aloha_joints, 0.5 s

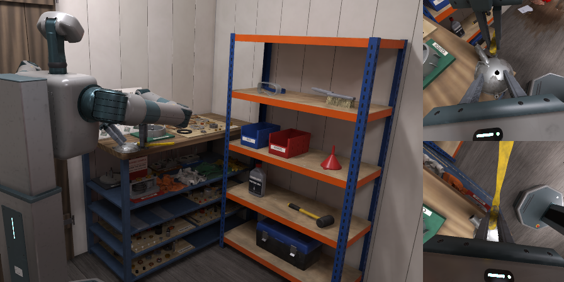R joints 75 4 -78 81 -106 98 -30, 607 77 904, -1 0 -100, -97 -26 0, 21. L joints 103 57 -129 122 -107 22 9, 562 187 906, 33 -57 -75, -88 -48 -2, 58. Torso joints 709. Base. Camera -823 -1152 1470, 84 47 -28, 50 -86 4
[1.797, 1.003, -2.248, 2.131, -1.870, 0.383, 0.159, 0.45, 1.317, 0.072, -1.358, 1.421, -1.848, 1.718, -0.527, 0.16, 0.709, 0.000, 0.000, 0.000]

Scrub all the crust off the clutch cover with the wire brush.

[1.789, 0.984, -2.266, 2.108, -1.825, 0.374, 0.128, 0.45, 1.309, 0.089, -1.366, 1.475, -1.853, 1.720, -0.489, 0.00, 0.708, 0.000, 0.000, 0.000]
